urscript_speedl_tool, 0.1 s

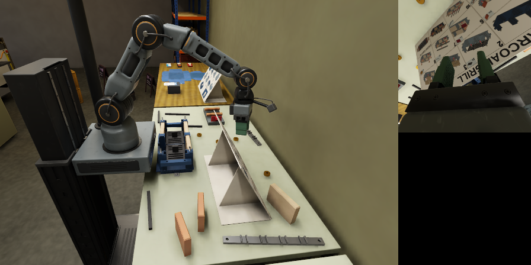R 169 392 693, 6 99 -13, -34 -10 -93, 46. Base. Camera 682, 1 51 86, 100 -2 0

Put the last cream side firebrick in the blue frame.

speedl(in_tool([0.161, 0.031, 0.059, -0.06, -0.01, 0.71]), a=5)
rq_move(131)
set_base([0.000, 0.000, 0.00])
